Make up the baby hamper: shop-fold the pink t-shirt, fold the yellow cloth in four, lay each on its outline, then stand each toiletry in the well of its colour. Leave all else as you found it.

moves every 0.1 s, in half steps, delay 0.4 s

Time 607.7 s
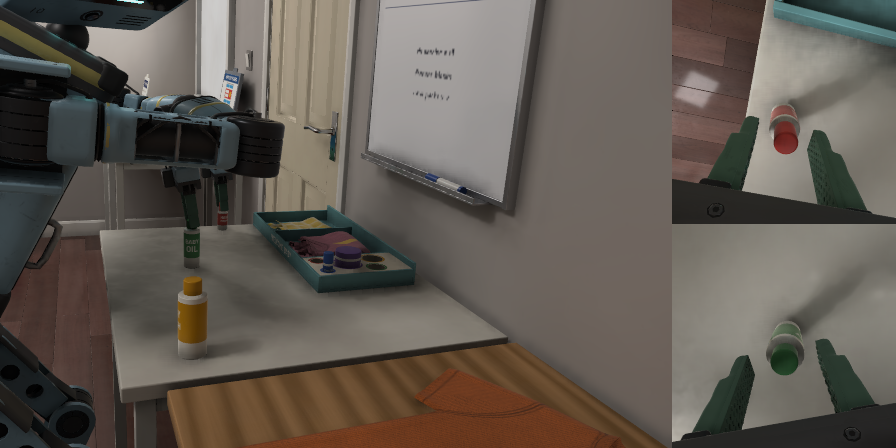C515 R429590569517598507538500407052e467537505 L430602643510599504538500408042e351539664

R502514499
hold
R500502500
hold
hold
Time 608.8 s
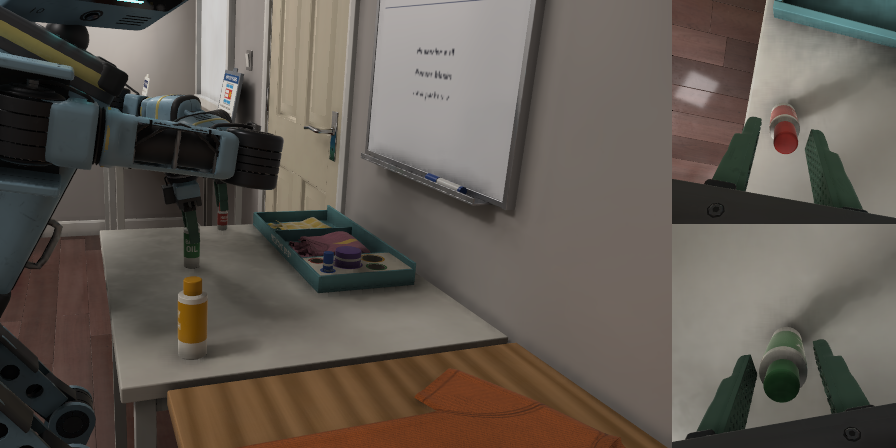C515 R429599569517598507538500407048e467542504 L430601643510599504538500408038e351539664

R500500500500500500496 L500500500500500500496
hold
R500500500500500500496 L500500500500500500496
hold
R500500500500500500496 L500500500500500500496
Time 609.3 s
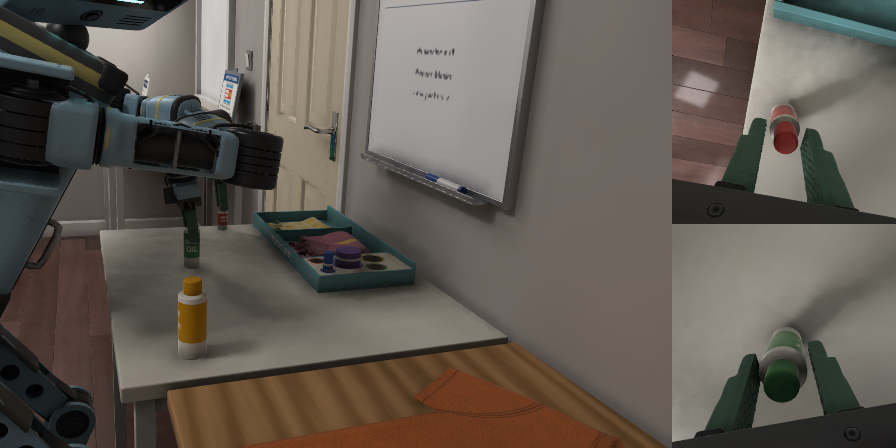C515 R429599569517598507538500407036e467542504 L430601643510599504538500408026e351539664

hold
R501500502500500500496 L500500500500500500496
hold
R500500500 L500500500500500500496
hold
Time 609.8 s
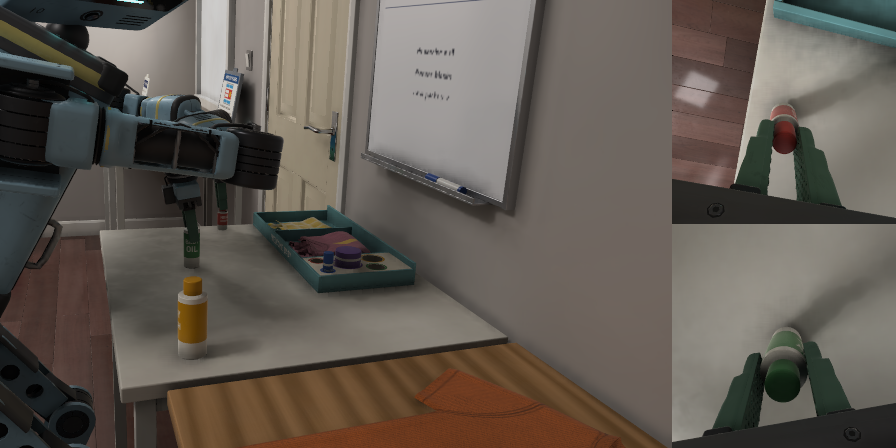C515 R429599569517598507538500407033e467542504 L430601643510599504538500408018e351539664

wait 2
R500494500 L500496500
R502488499 L500492500
R502478499 L500484500
R502472499 L499480498
R504464501 L501476497
R504462501e506472498 L501474497
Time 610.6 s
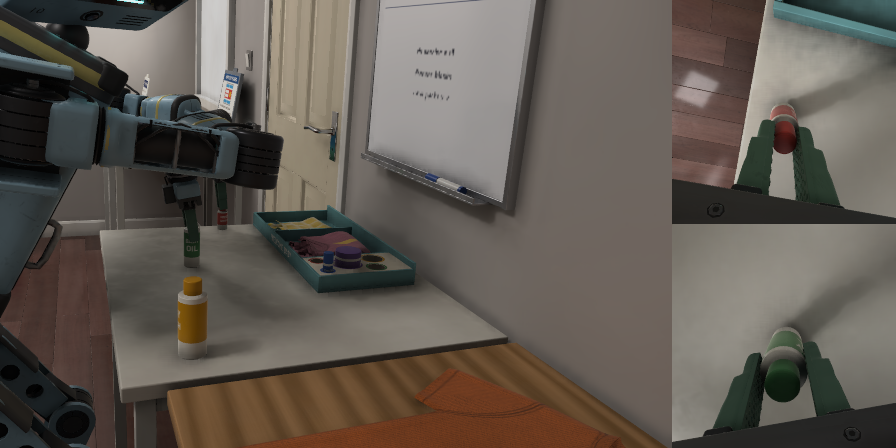C515 R429598569517598507538500407032e467542504 L430601643510599504538500408017e351539664

R504466499 L500476500
R506470498 L500478500
R512472498 L501482497
R520474497 L503484497
R532476495 L505486496
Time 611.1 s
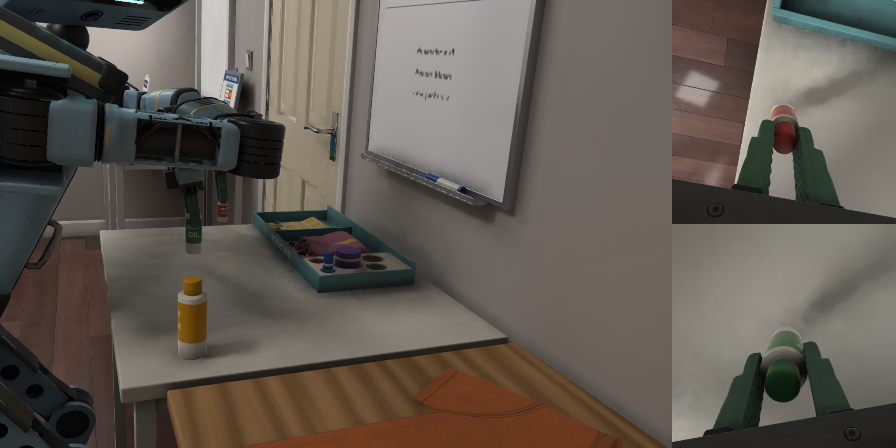C515 R430590569517598507538500407032e468537504 L430595643510599504538500407017e351537664

R542476494 L504484494
R552476490 L506486492
R559476488 L507486491
R566478488 L509488490
R570480488 L509488490
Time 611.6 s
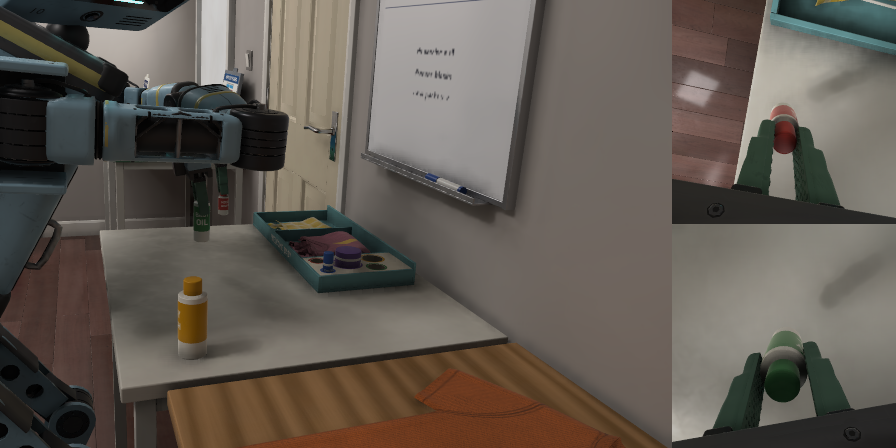C515 R436583568516598506538500407032e469533502 L430591642510599504538500408017e351536664

R573482490 L509490490
R573486490e511486464 L509490489
R569490491e510488467 L509492489
R567494492e507494477 L509494490
R566498494e505498479 L509496490
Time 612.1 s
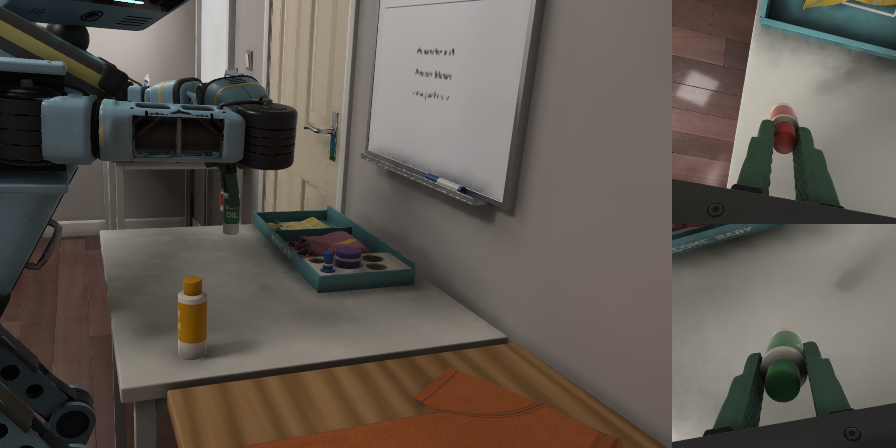C515 R451577565516598506538500407032e473530492 L432587640510599504538500408017e354536664

R568498495 L511496488
R573500496 L510498486
R575500497 L512498485
R579500496 L514496485
R582500497 L514496485
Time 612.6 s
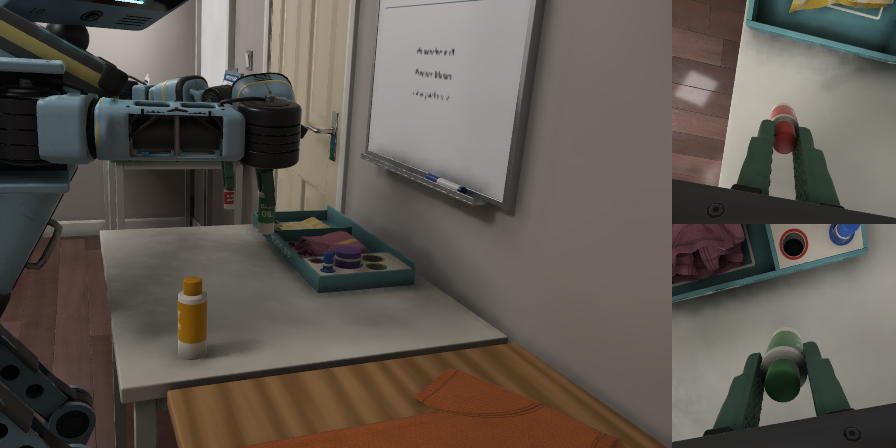C515 R471575563516599506538500407032e476528484 L435585637510599504538500408017e358536664

R582500497502500499500 L513498483
R580500500e499494504 L513498483
R580500500e498492511 L513498483e520494495
R577498501e495494517 L515498482
R572498500 L516498484
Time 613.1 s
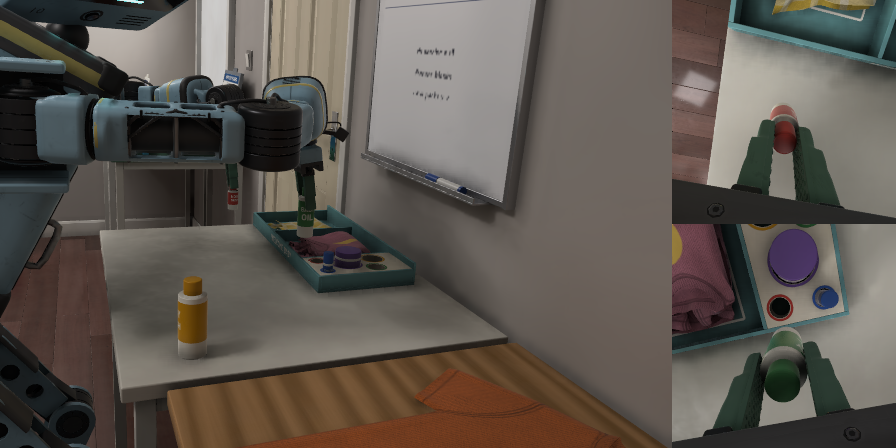C515 R492575561516599506538500407032e476529482 L438585633510599504538500408017e362536663

R566502500 L513500483
R559500500 L514498485
R551500501 L512500485
R543500502 L510500486
R535500503 L511500488
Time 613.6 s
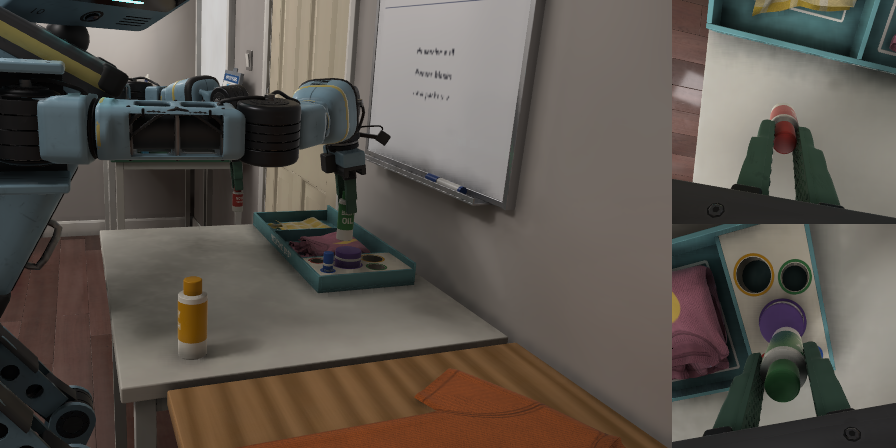C515 R513575561516599506538500407032e475528485 L442584628510599504538500408017e368536662

R527502503 L511500488
R520506502 L509500489
R516512503 L507498491
R513516502 L507498491
R510518503 L509500490
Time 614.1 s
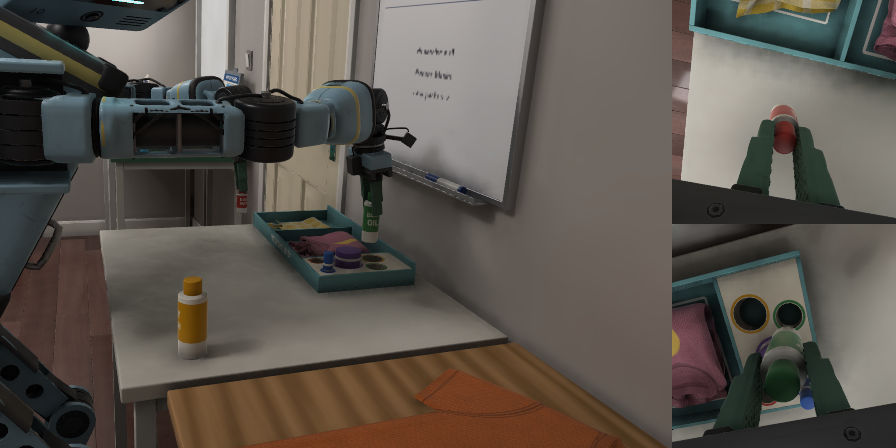C515 R525575561516599506538500407032e473528493 L445584625510599504538500408017e372536660

R506520500 L507500491
R504522499 L506500492
R500524500 L506500492
R501524502 L508500493
R501524502 L508500493
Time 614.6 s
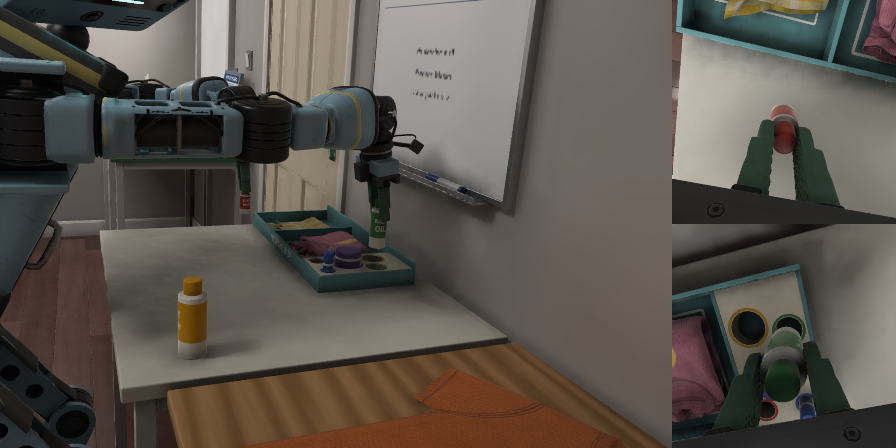C515 R528578562516598507538500407032e471529498 L447584622510599504538500408017e376536659

R500520500 L504500494
R500514500 L503500497
R500506500
hold
hold
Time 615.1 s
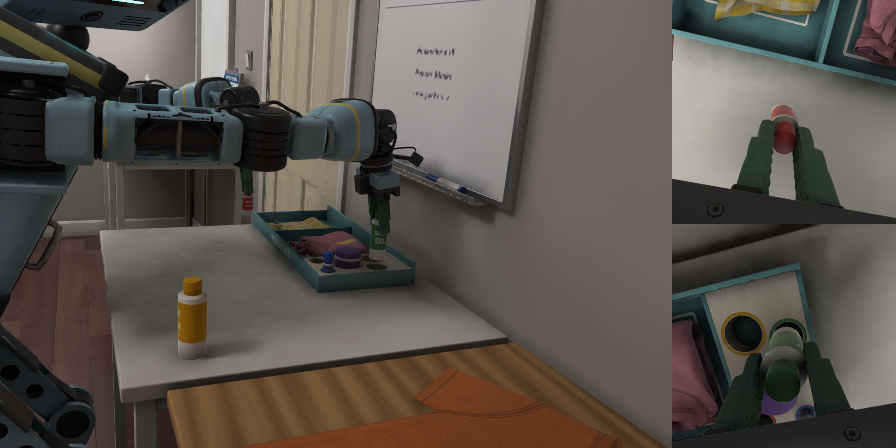C515 R529585562516599506538500407032e471532499 L449584620510599504538500408017e378537658

hold
R500500500
R502502499
R502504499
R499506498
R499506498
R502506499
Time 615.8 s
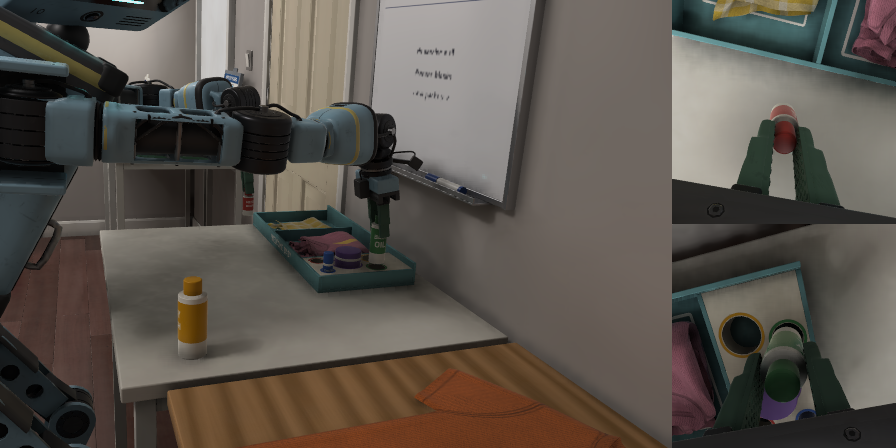C515 R529587562516598506538500407032e471533499 L450584620510599504538500408017e379537658

R502506499
R500506500
R500508500
R500508500
R500506500
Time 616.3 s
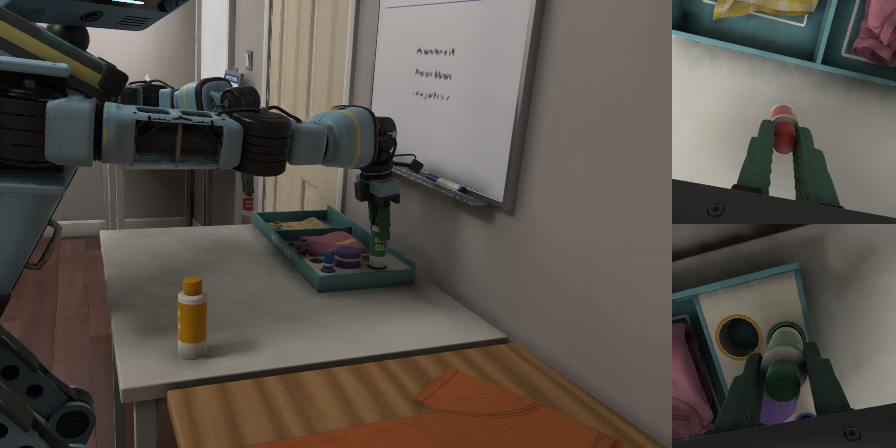C515 R529588562516598506538500407032e470534499 L450584620510599504538500408017e379537658

R500506500
R500506500
R500506500
R500506500
R498506501
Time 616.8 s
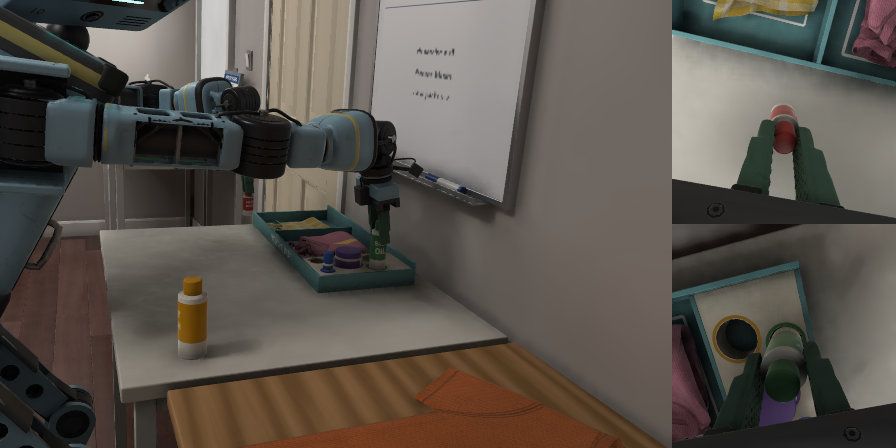C515 R529590561516598506538500407032e470535499 L450584620510599504538500408017e379537658

R498506501
R500506500
R502508499
R500508500
R500508500
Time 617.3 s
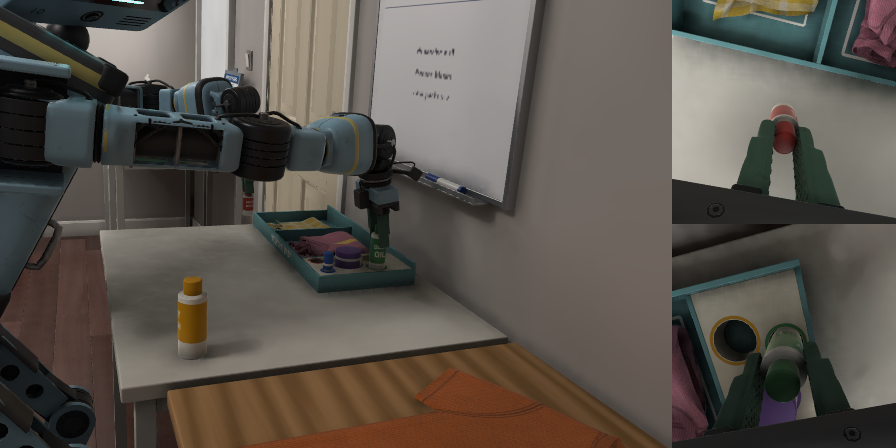C515 R529592562516598506538500407032e470536499 L450584620510599504538500408017e379537658

R500506500
R500506500
R500506500
R500506500
R500506500
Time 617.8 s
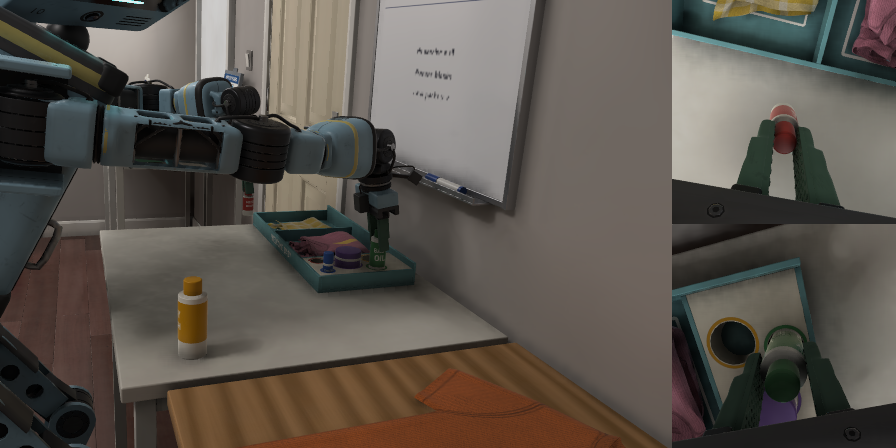C515 R529594562516599506538500407032e470537500 L450584620510599504538500408017e379537658

R500506500
R500508500
R500506500
R500500500
hold
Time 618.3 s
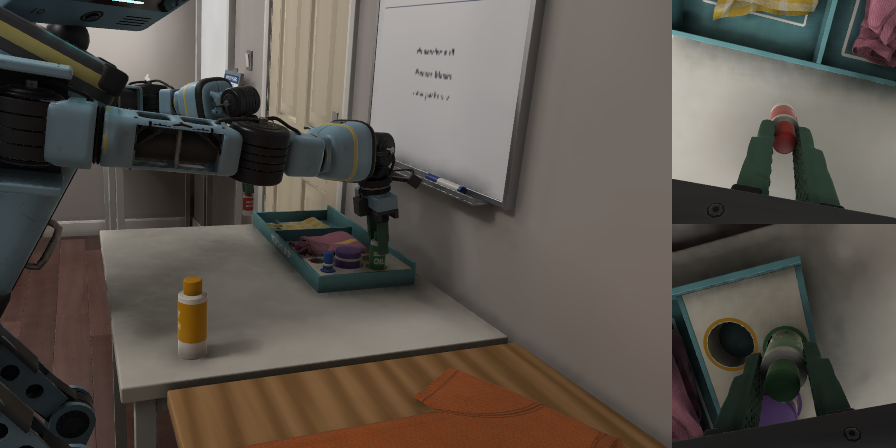C515 R529596562516599506538500407032e470538500 L450584620510599504538500408017e379537658

hold
hold
hold
hold
R500500500500500500520
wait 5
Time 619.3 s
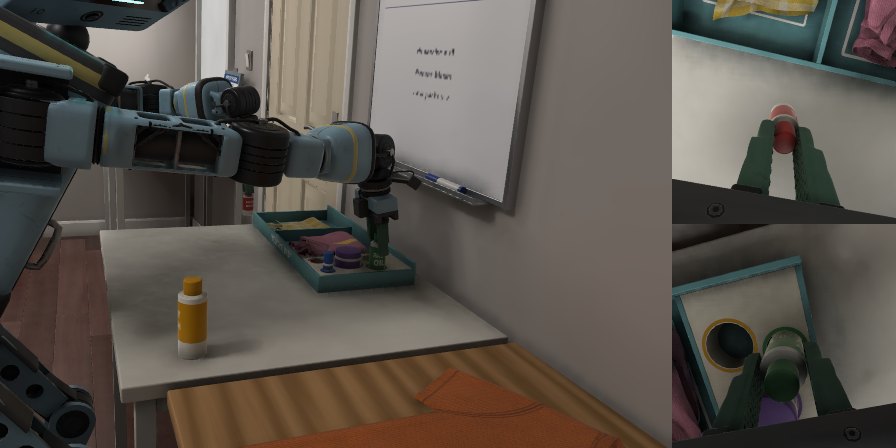C515 R529597562516598506538500407041e469539500 L450584620510599504538500408017e379537658

R499492498
R499480498
R499466498
R498458501
R496452499500498500500
R496450499
R497454497
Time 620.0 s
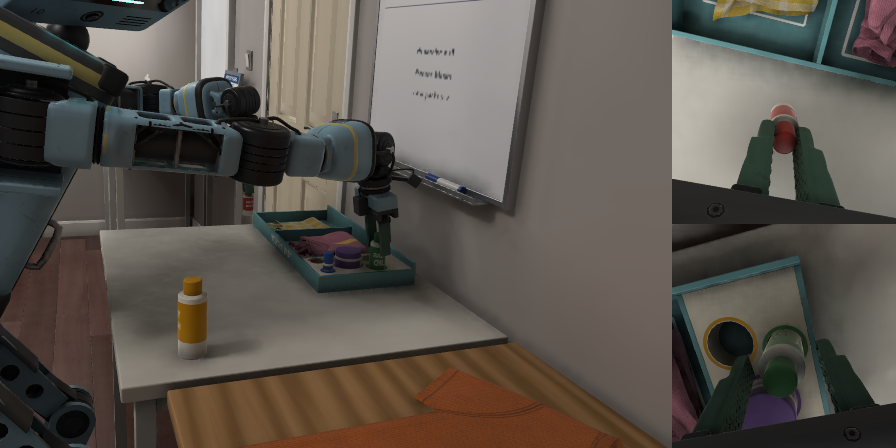C515 R529595561516598506538500407052e470538499 L450584620510599504538500408017e379537658

R494462496
R490470491502490499500 L502500499
R486476484502480499500 L503500497
R482480472501474497500 L506500492
R474480462503472497503e522494423 L507500491
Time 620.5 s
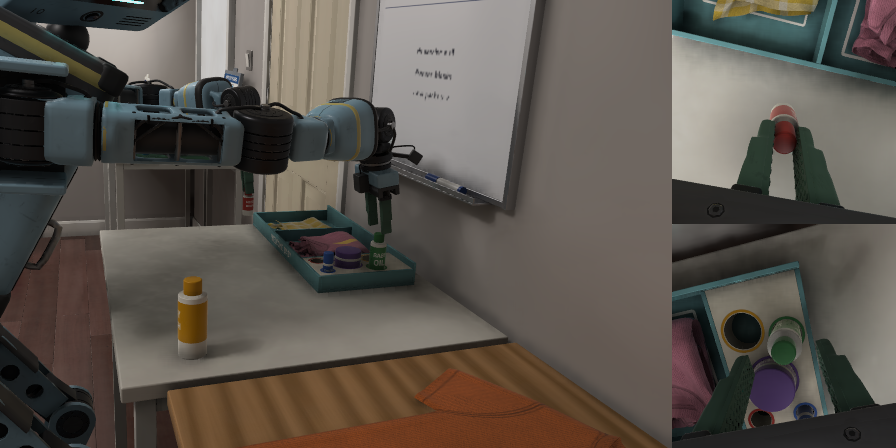C515 R528584561516598507539500408052e471532497 L450584620510599504538500408017e379537658

R466482450504474499500 L511498488
R463484443502474499500 L512498485
R462488439502474499500 L514500485
R461488437501474497500 L516500484
R461492435501474497500 L515500482
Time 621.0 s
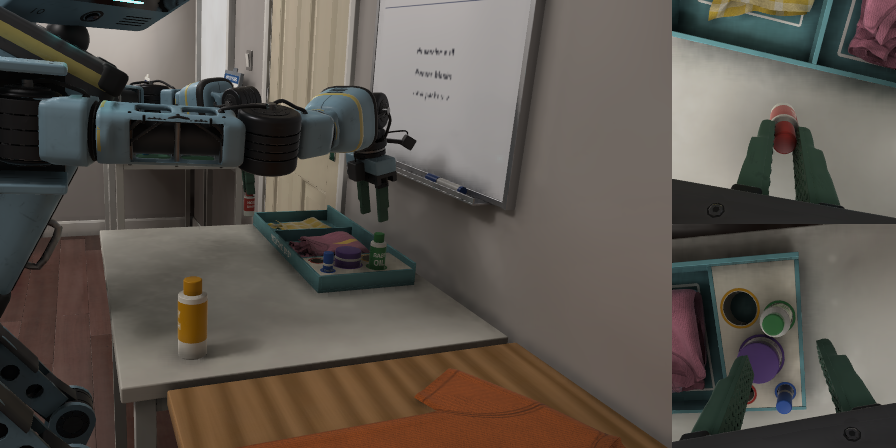C515 R524576556517598511554500416055e476531483 L451584618510599504538500408017e380537657

R461496435502474499500 L516500480
R462498435502472499500e491500419 L519500476
R464500434502470499503 L524500472
R464500428503470501500 L530500464
R465498423503470501500 L537498455
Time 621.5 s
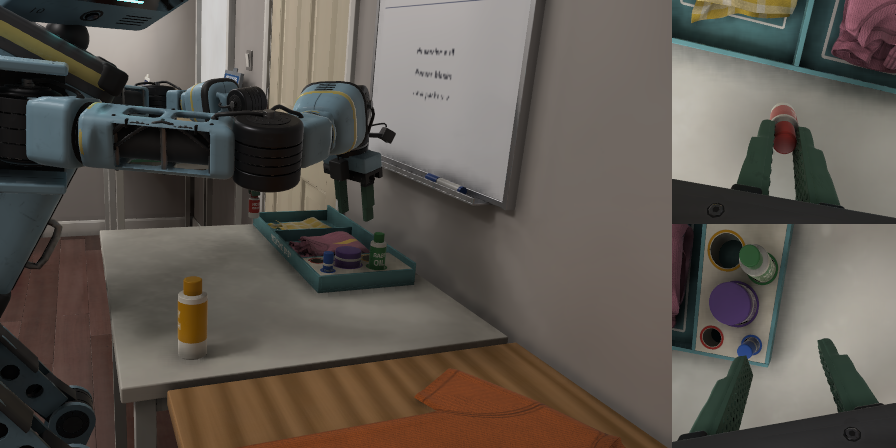C515 R513572539516597517573500431055e478532459 L454584614510599504538500408017e385537655

R465500417500470500500 L542500449
R463500413502470499500 L547500446
R463500411502470499500 L547500441
R462500409503470501503 L550500438
R461500412503470501500 L550500438
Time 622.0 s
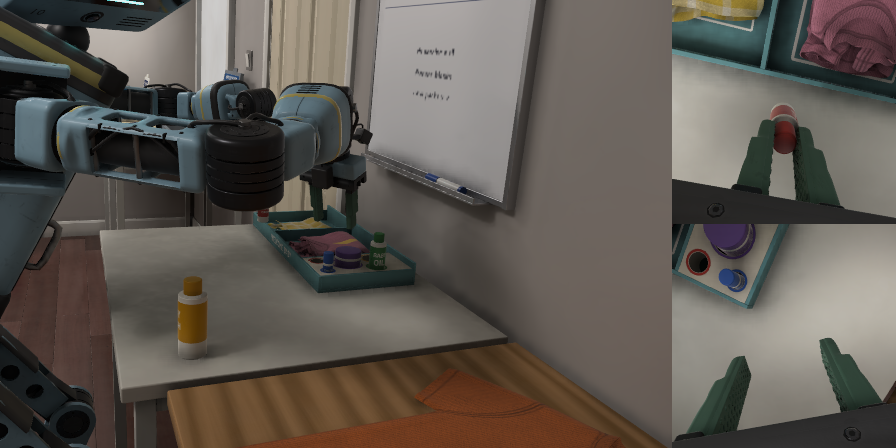C515 R504572523511597522587501451058e473533436 L461584607510599504538500408017e394538649

R462500414502470499500 L551500440
R461500418502470499500 L549500441
R460500423502470499500 L546500444
R460500429502470499500 L544500449
R461500435503470501503 L537502455
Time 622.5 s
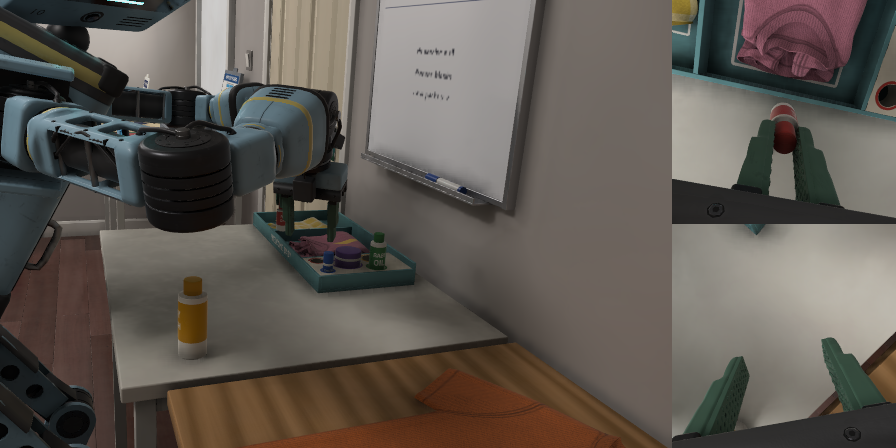C515 R494572499505596526597501477061e460533413 L473584591509599504538500408017e409537635

R462498445503470501500 L532502464
R461500454502470499500 L526502470
R459504461500472500500 L519502476
R458506466500476500500 L517504481
R458510470500478500500 L516508486
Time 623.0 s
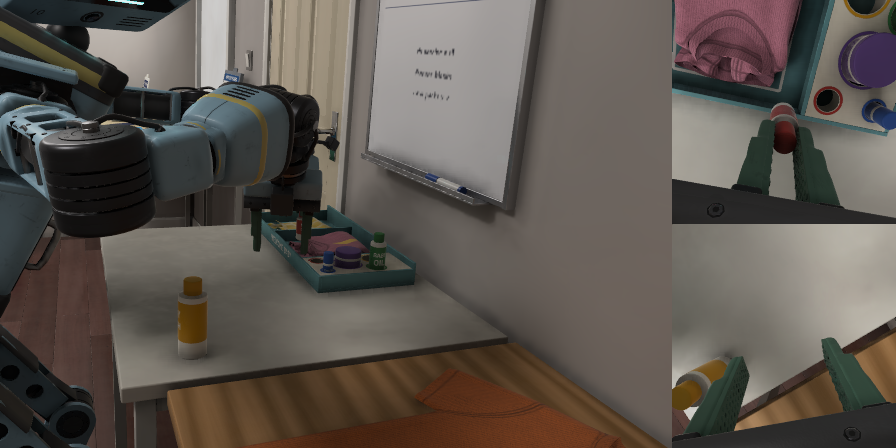C515 R482572477497596529600500508061e443531397 L486584575510599504538500408017e420536620

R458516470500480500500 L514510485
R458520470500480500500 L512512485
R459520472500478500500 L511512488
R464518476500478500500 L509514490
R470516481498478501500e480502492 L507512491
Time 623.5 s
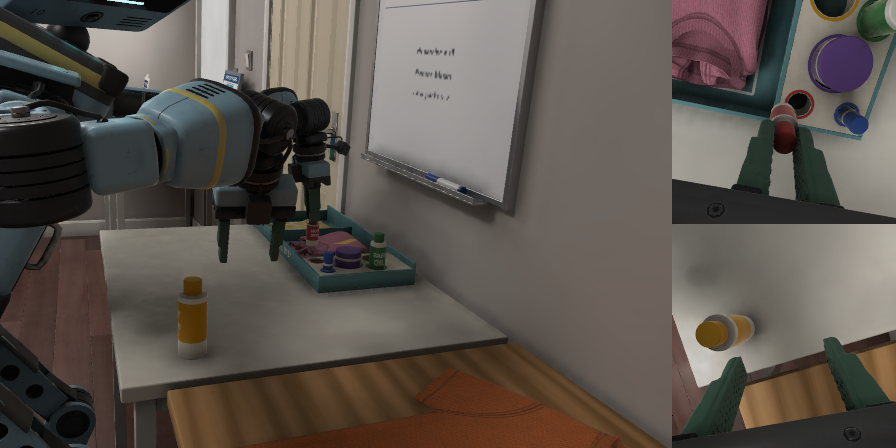C515 R471573467491595528595500532064e430528389 L492585569510599504538500408017e424536611

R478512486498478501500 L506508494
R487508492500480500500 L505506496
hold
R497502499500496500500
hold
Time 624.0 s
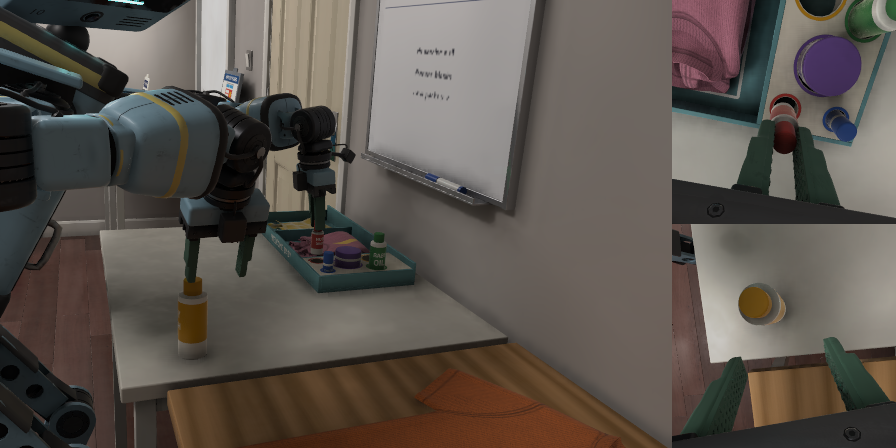C515 R461579460485596525586500550064e421525386 L495589566510599504538500408017e425537607

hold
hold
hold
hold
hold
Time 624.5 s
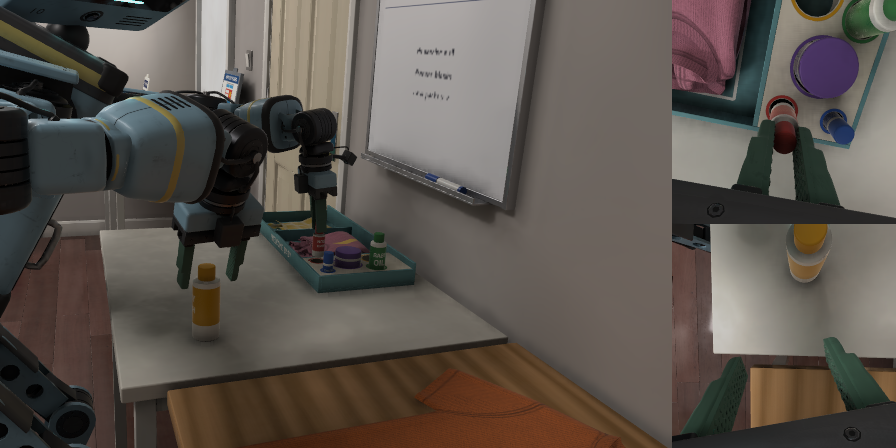C515 R459580459483596524581500558064e420526385 L495590565510599504538500407017e425537606

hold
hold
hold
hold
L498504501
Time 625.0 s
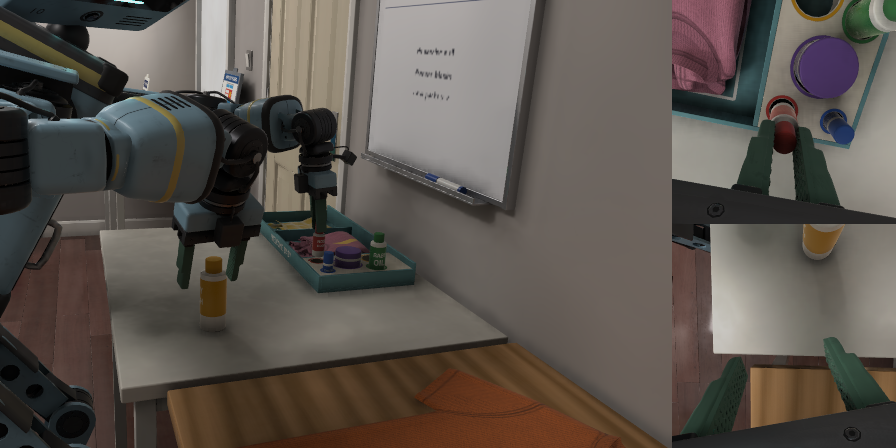C515 R459580459483596524581500558064e420526385 L495590565510599504538500408017e425537606

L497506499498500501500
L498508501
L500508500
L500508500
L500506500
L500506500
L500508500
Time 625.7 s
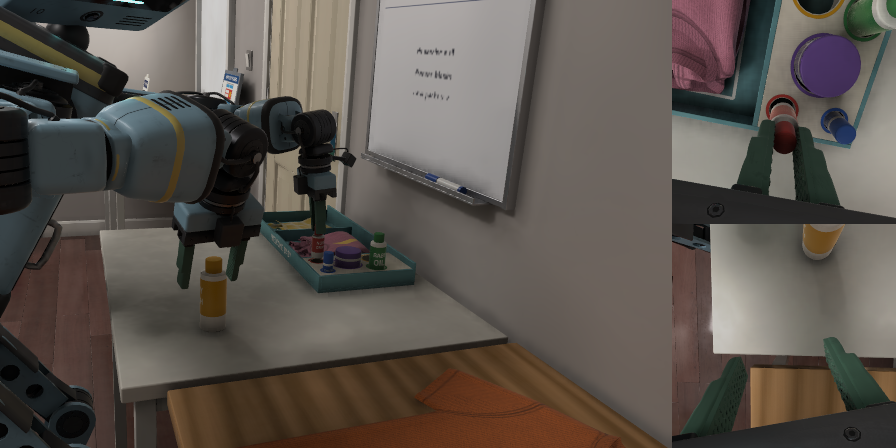C515 R459580459483596524581500558064e420526385 L495591565510599504538500408017e425538606

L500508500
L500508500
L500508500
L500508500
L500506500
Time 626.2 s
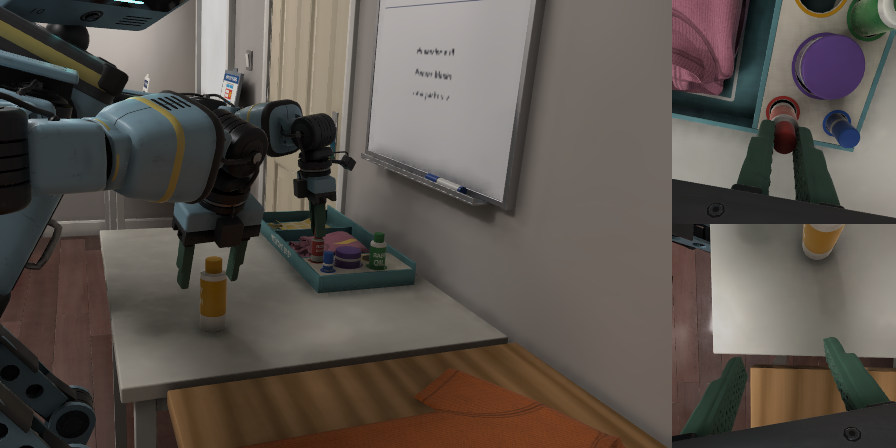C515 R459580459483596524581500558064e420526385 L495593565510599504538500408017e425539606

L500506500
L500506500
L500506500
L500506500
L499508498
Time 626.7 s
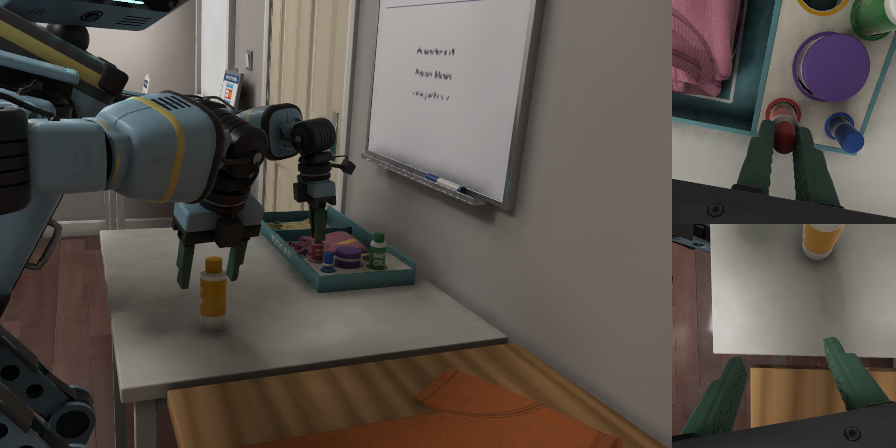C515 R459580459483596524581500558064e420526385 L495595565510599504538500408017e425540606

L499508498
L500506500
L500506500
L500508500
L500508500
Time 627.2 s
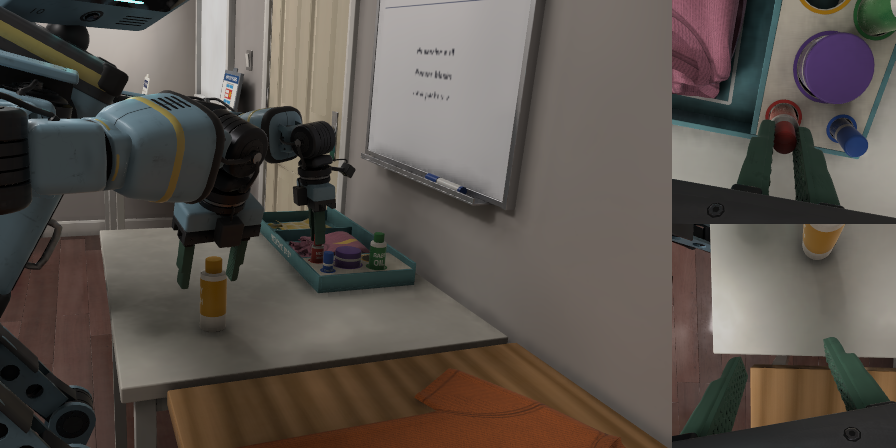C515 R459580459483596524581500558064e420526385 L495596565510599504538500408017e425541606

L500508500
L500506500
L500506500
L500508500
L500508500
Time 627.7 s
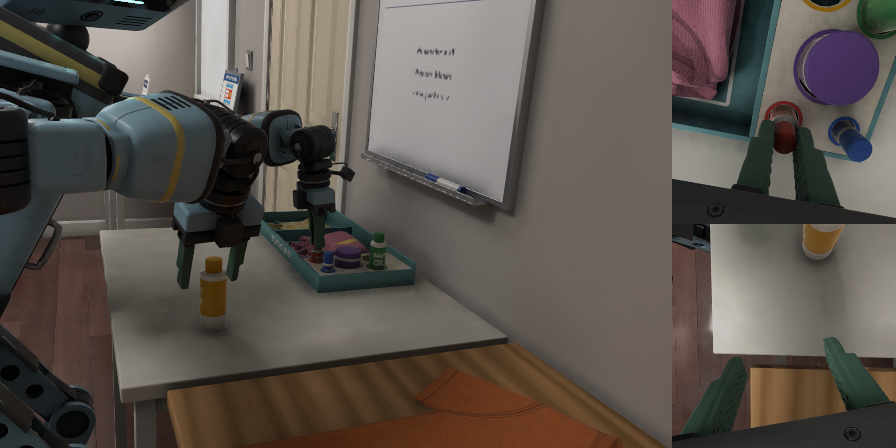C515 R459580459483596524581500558064e420526385 L495598565510599504538500408017e425542606

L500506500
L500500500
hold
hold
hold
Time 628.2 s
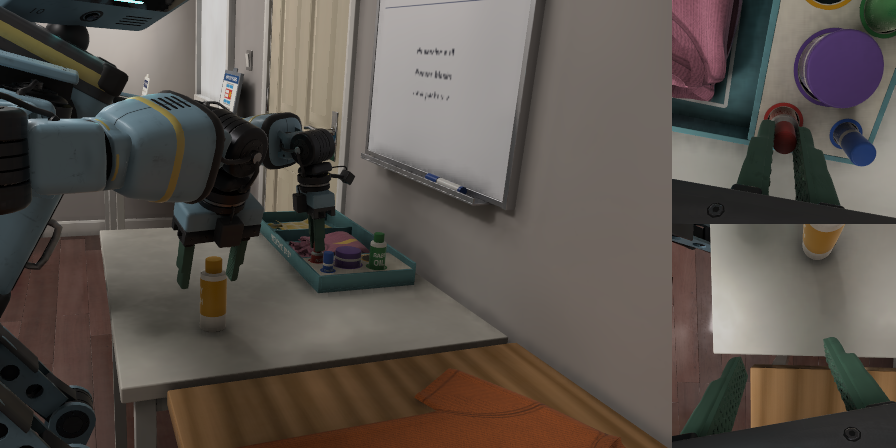C515 R459580459483596524581500558064e420526385 L495600565510599504538500407017e425543606

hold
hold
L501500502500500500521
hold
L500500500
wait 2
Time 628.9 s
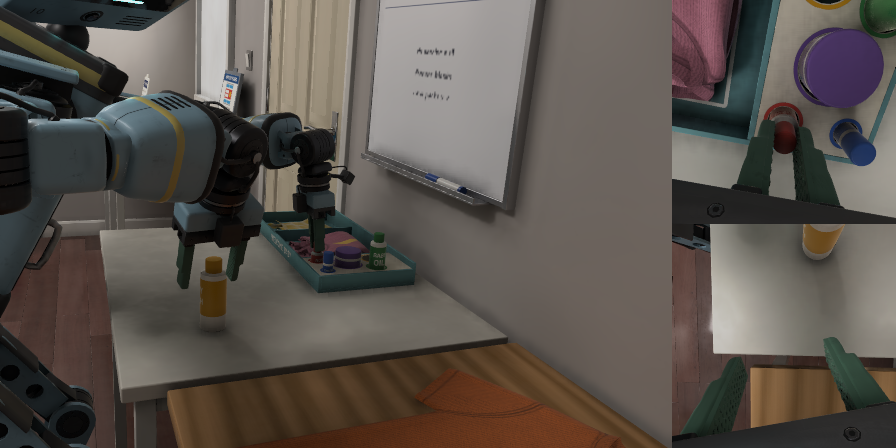C515 R459580459483596524581500558064e420526385 L495600565510599503538500407019e425543606

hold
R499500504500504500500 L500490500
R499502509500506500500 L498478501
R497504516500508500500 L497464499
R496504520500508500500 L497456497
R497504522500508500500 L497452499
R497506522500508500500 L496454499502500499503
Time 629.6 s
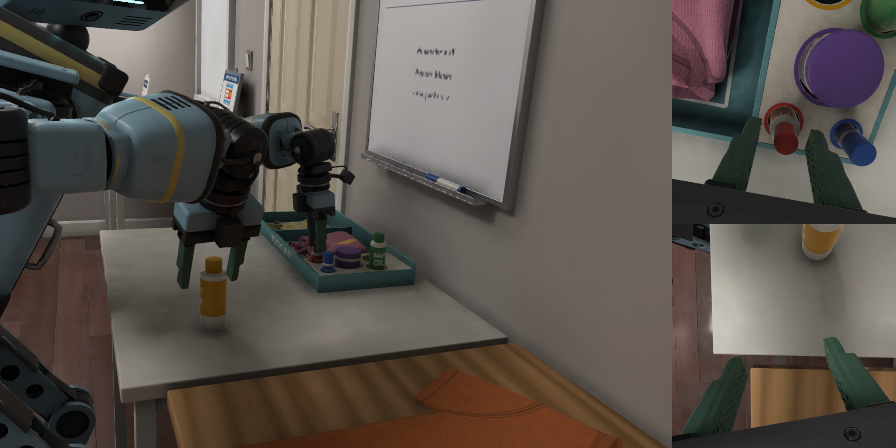C515 R459580459483596524581500558064e420526385 L495600565510599504538500407038e425542606

R499506522500510500500 L489460504501500502500
R498504520500510500500 L481464513
R498504520500508500500 L473468526
R500504517500508500500 L463468534499500503504
R500506517500510500500 L452470544
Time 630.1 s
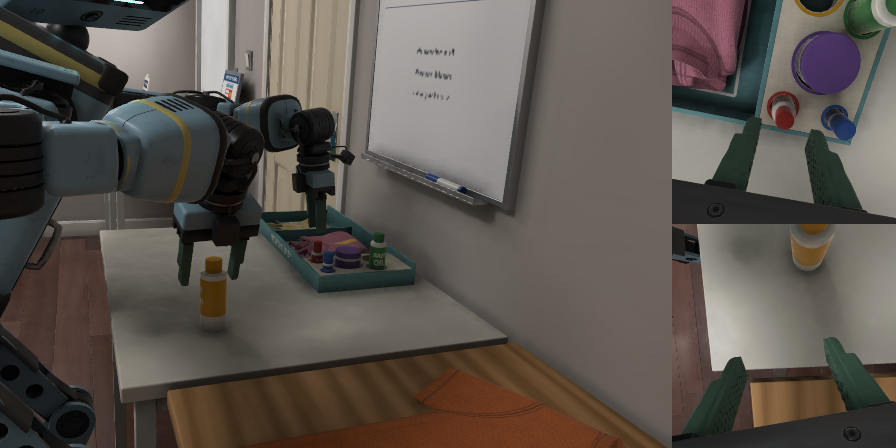C515 R458581464485596525586500551064e423526386 L494588565510599504538500408041e425537607

R500506517500510500500 L448470550501500502503
R498506518500510500500 L443472556501500502500
R500506517500508500500 L441474556499500503500
R500506517500508500500 L441478556
R500506517500510500500 L444480553499500503504
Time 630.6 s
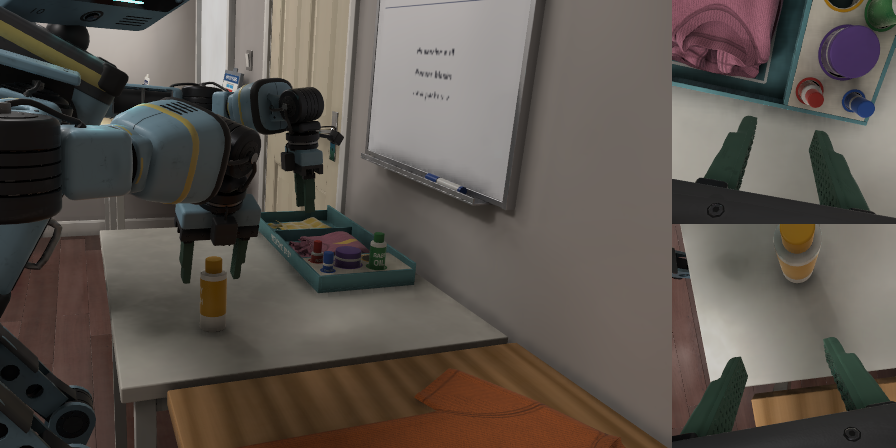C515 R458582469487596526590500544064e427527388 L487580571508600503538500408045e421533618

R499506515500508500500 L443484554
R499506515500506500500 L439486557499500504500
R497508516500504500500 L434486561
R497508516500504500500 L430486567499500504500
R498508518500506500500 L425488571e420488557
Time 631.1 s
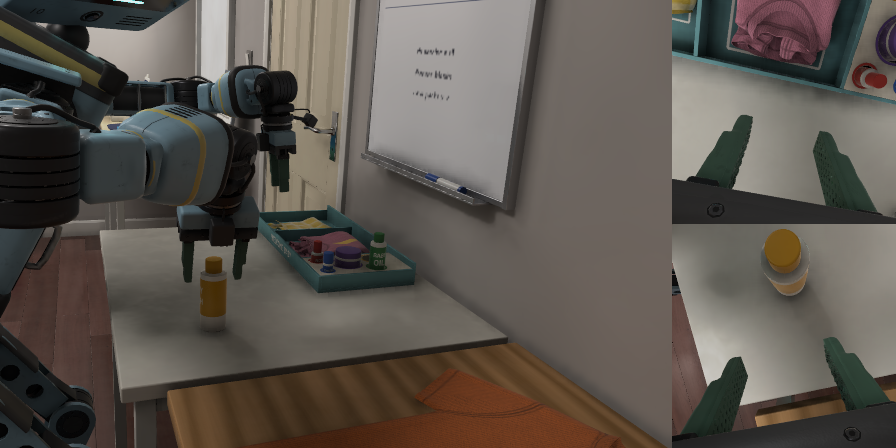C515 R458584474490596527594500535064e430528389 L471573587507600503538500408052e409532636

R498508518500506500500 L423488571499500503504
R497508516500506500500 L423488571497500503500
R498510513500506500500 L424490569498500505503
R498508513 L429490565
R498508513500504500500 L436490558501500504500
